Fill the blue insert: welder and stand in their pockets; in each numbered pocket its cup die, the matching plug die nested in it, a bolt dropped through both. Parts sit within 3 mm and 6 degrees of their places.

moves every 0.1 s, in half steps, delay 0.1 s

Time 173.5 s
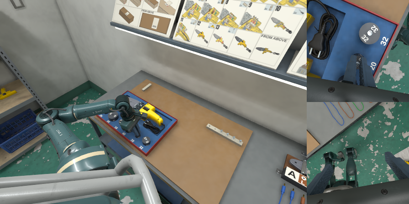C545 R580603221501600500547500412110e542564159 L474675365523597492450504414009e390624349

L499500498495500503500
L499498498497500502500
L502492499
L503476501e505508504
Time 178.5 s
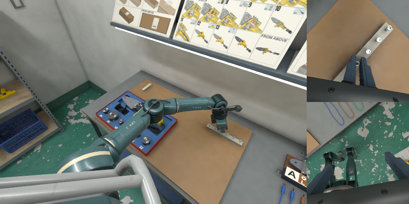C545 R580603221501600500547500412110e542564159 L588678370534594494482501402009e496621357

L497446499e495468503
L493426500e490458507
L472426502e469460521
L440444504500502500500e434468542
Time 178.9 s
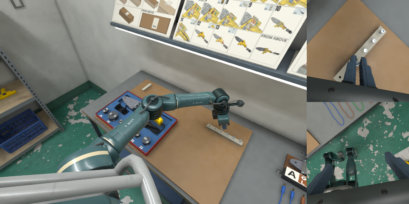C545 R580603221501600500547500412110e542564159 L588667370535594494482501402009e495615358

L412468506498504501500
L400488505498504501500
L394498504498504501500
L392500505498504501500
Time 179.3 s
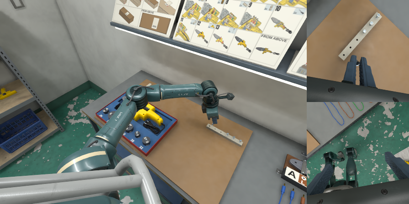C545 R580603221501600500547500412110e542564159 L571659371535594494480501402009e477610368

L392500505500504500500
L392502505500506500500
L392502505
L391502506498504501500
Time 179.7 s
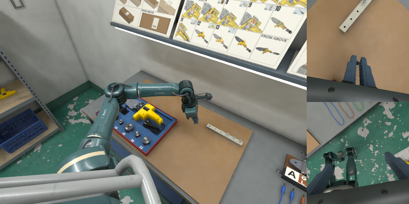C545 R580603221501600500547500412110e542564159 L547659372535593493477501403009e453612374

L392500508498506501500
L392500508
L392502505501504502500
L392502505501506502500
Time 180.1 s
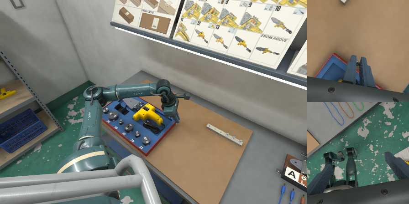C545 R580603221501600500547500412110e542564159 L524659374535593491475501403009e430615373

L392500505
L394500507498504501500
L394500507498504501500e414524447
L392502505498504501500e417532442
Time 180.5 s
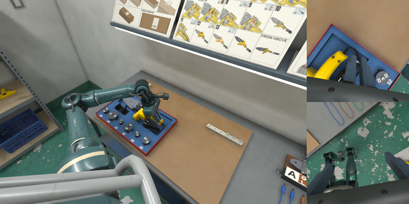C545 R580603221501600500547500412110e542564159 L500659375534594491471501404009e409619365

L394502504500506500500
L394500507
L396504508499504503500
L402512506499504503500e451522439
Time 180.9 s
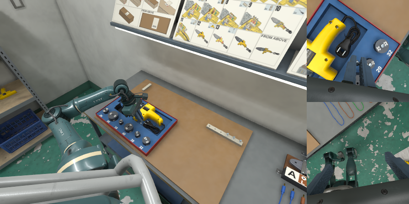C545 R580603221501600500547500412110e542564159 L477660376534593490468501405009e392626351

L423520504
L456528503500502500500
L484526501
L496514501
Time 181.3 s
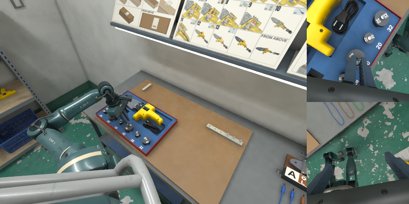C545 R580603221501600500547500412110e542564159 L460664377533594489466501406009e383629340

hold
hold
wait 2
L503500501
L507500500
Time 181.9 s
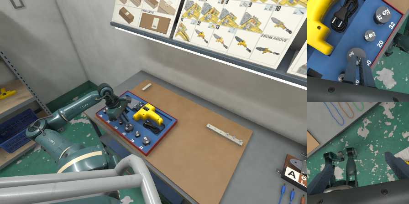C545 R580603221501600500547500412110e542564159 L460666377533594489466501406009e383629339

L511502498
L509504499
L504506499
L500510500
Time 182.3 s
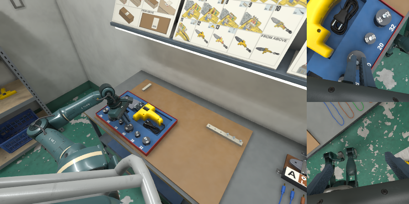C545 R580603221501600500547500412110e542564159 L462666377533594489466501406009e383629340

L500512500
L500510500
L500510500
L500510500
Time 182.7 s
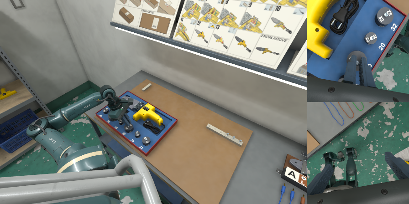C545 R580603221501600500547500412110e542564159 L462668377533594489466501406009e383629340

L500510500
L500510500
L500510500
L500510500e503508501
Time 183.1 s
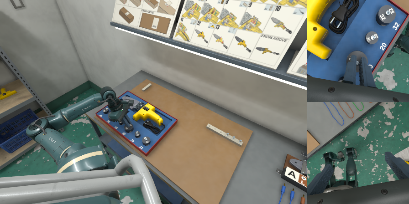C545 R580603221501600500547500412110e542564159 L462671377533594489466501406009e383629340

L500510500
L498510501
L500510500
L500508500
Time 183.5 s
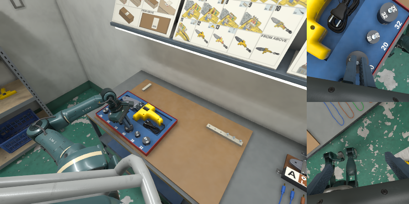C545 R580603221501600500547500412110e542564159 L462673377533594489466501406009e383630339

hold
hold
hold
L500500500500500500516
hold
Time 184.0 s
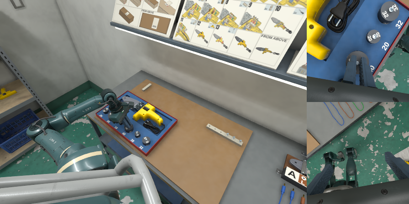C545 R580603221501600500547500412110e542564159 L462674377533594489466501406009e383630339

hold
hold
hold
L500498500
L502486499
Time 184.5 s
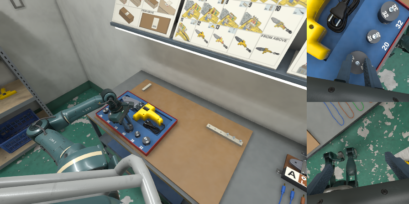C545 R580603221501600500547500412110e542564159 L462674377533594489466501406025e383630339

L504468499
L521458498
L550454495499498498500
L575464493e543490556
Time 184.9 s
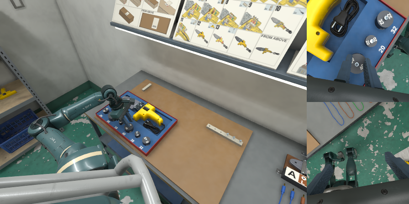C545 R580603221501600500547500412110e542564159 L465667377534594489466501406025e384629341

L594484492499496498500
L601498492498496497500
L603502491499496496500
L603502491499496496500
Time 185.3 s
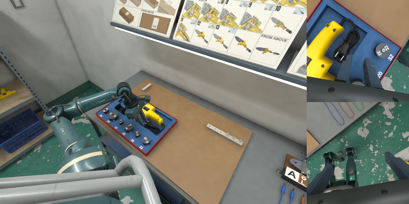C545 R580603221501600500547500412110e542564159 L485663375535593489468500405025e395625354

L603504491499496496500
L603504491499496496500
L603502491499496496500
L604502492499496496500
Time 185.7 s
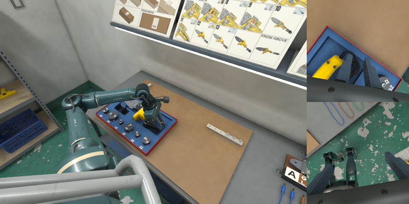C545 R580603221501600500547500412110e542564159 L508664372538592489471500404025e411619366

L603502491501496497500e592476529
L603502491501496497500
L603500491499496496500
L603504491499496496500
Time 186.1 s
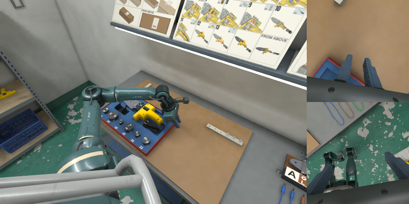C545 R580603221501600500547500412110e542564159 L531664370540591490474500403025e431615373

L604504492499496496500
L603502491499496496500
L601502492499496496500
L601502492499494496500e592492486
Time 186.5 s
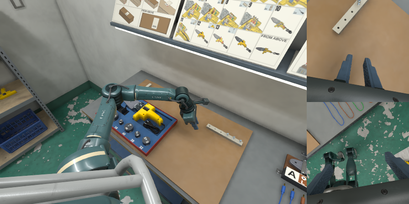C545 R580603221501600500547500412110e542564159 L551665369542590490476500403025e453613374

L604502492
L602502494501496497500
L601502492499496496500
L599506493499496496500
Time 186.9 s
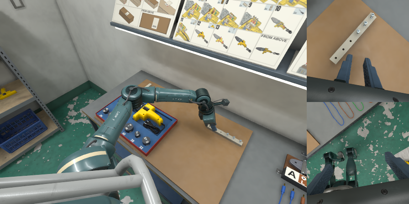C545 R580603221501600500547500412110e542564159 L576665366544589491480500402025e474612370

L592512493502496496500
L570522496501496497500
L539528500501498497500
L514524503
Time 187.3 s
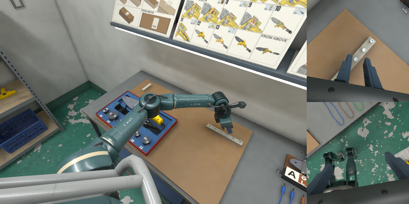C545 R580603221501600500547500412110e542564159 L593668365546588492482500402025e493615360

L503512501
hold
hold
hold
hold
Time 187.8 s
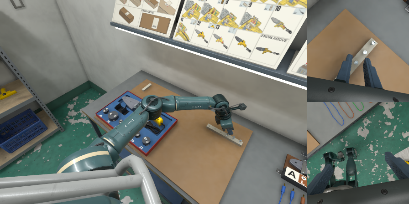C545 R580603221501600500547500412110e542564159 L594671365547588492483500402025e495617359

hold
L501514502
L501528502
L500532500
L500528500
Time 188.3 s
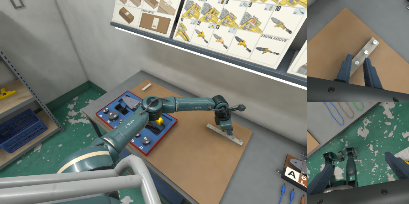C545 R580603221501600500547500412110e542564159 L595673365547588492483500402025e495619358

L500516500
hold
hold
hold
hold
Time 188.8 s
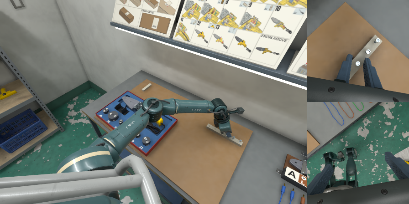C545 R580603221501600500547500412110e542564159 L595678365547588492483500402025e495621358

L500500500500500500476
hold
hold
hold
hold
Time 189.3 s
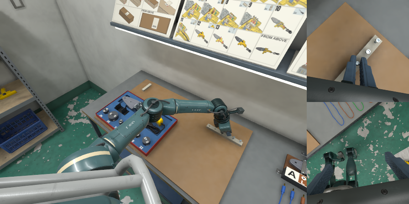C545 R580603221501600500547500412110e542564159 L595678365547588492483500402009e495621358

hold
L500488500
L500468500
L497446499
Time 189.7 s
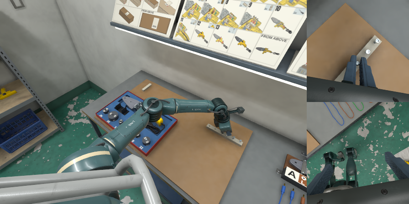C545 R580603221501600500547500412110e542564159 L595676365547588492483500402009e495620358

L493428500
L473428504500504500500
L442444510498506501500
L415466517498508501500e416478547
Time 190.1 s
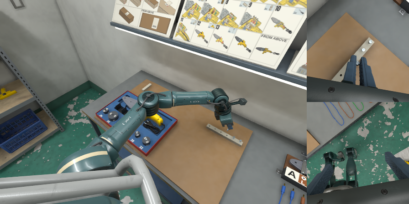C545 R580603221501600500547500412110e542564159 L590662366547588492481501402009e492614361

L402486516500510500500e399486547
L396498515500512500500e397496541
L393502517498512501500
L391502518498512501500
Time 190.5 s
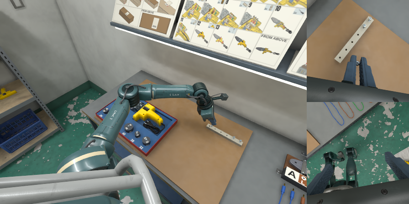C545 R580603221501600500547500412110e542564159 L569658369547588488474501403009e471611371

L393502517498512501500
L393502517500512500500
L394502519501510502500
L393502517499510503500
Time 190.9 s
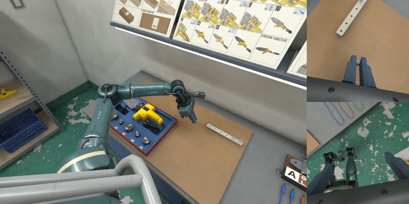C545 R580603221501600500547500412110e542564159 L545659373546588485466501406009e448613375

L395502516498512501500
L396502518500512500500
L394502519500512500500
L393502517498510501500
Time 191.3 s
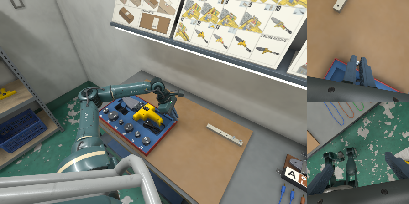C545 R580603221501600500547500412110e542564159 L522659377544588481458501409009e427616372

L393500517498510501500
L394500519499512503500
L396500518499512503500e433520458
L396500518500510500500e434526456
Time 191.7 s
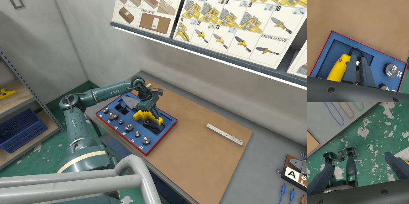C545 R580603221501600500547500412110e542564159 L502659380542588478452501412009e409619365

L395500516500510500500
L393502517499512503500
L394502519499512503500
L396500518500510500500
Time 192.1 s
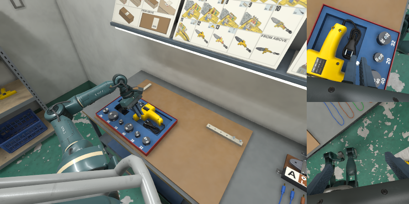C545 R580603221501600500547500412110e542564159 L475659384540588474444501417009e396624355

L396500518500510500500
L399506518500510500500e472516466
L406518515499510503500
L430528511499508503500
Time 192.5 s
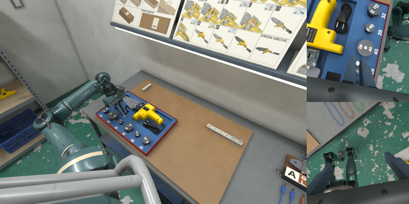C545 R580603221501600500547500412110e542564159 L453660388538588471438501422009e388626347

L461534507
L486528505
hold
L500502500
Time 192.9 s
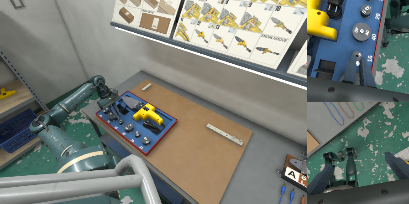C545 R580603221501600500547500412110e542564159 L445666389536588470436500423009e385627343

hold
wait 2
L503500498
L507500496
L508502494
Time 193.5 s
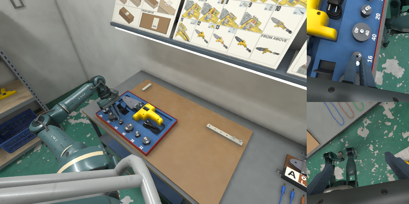C545 R580603221501600500547500412110e542564159 L446666389536588470436501423009e385627343

L510502493
L510502493
L509500492
L508502494
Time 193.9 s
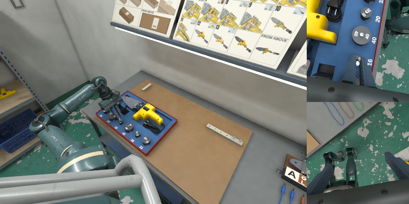C545 R580603221501600500547500412110e542564159 L448667388536588470436501423009e385627343

L505504497
L502508499
L500510500
L500510500
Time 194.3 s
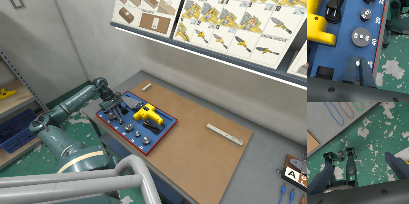C545 R580603221501600500547500412110e542564159 L449668387536588470436500423009e385627343

L500510500
L500510500
L500512500
L500512500
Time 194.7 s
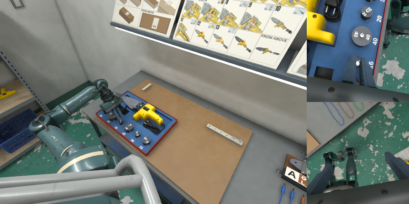C545 R580603221501600500547500412110e542564159 L449670387536588470436501423009e385627343

L500510500e501512497
L500508500e502512499
L500510500e499502498
L500510500
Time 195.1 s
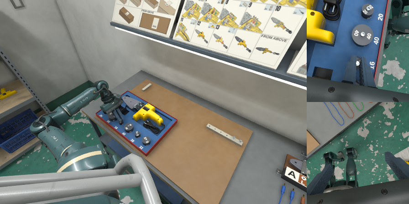C545 R580603221501600500547500412110e542564158 L449672387536588470436501423009e385628343

L500510500
L500510500
hold
hold
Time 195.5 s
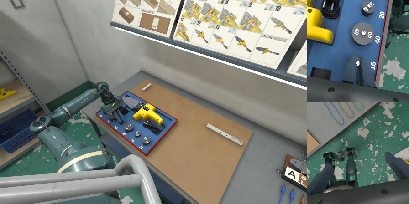C545 R580603221501600500547500412110e542564159 L449675387536588470436500423009e385628343

hold
L500500500502500499515
hold
L500498500
L501494502
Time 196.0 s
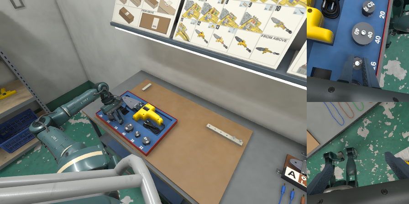C545 R580603221501600500547500412110e542564159 L449675387537588471436501423023e385628342

L503478501
L508460497
L530450494500498500500
L554450490498494501500
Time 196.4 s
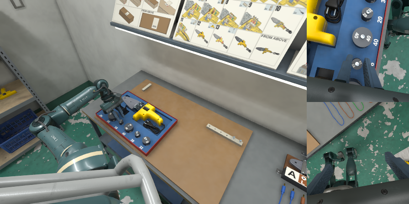C545 R580603221501600500547500412110e542564159 L450669387537588471436501423024e385627343

L578468486498492501500
L595488484500492500500e528498534
L601500482499490498500
L601502482499490498500
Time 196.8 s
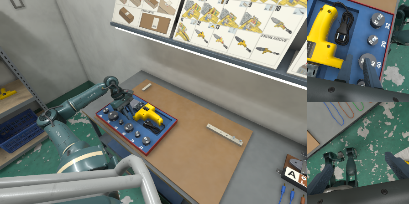C545 R580603221501600500547500412110e542564159 L468663383538588473441501419024e390626349

L601502482500490500500
L601502482502490499500
L601504482502490499500
L601504482500490500500
